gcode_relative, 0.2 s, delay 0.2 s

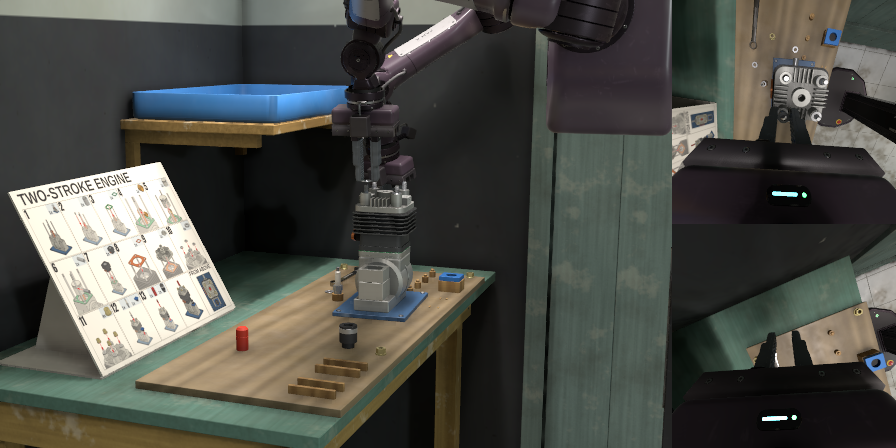R 515 -400 134, -9 -28 -96, -95 31 0, 22. L 469 -84 253, 1 -16 -99, -100 -5 0, 17. Base. Camera -92 1596 475, 34 -92 -17, -94 -35 0

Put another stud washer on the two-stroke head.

T2 G91 G1 X-0.2 Y0.6 Z-2.3 A0.0 B0.0 C0.0 S13.5
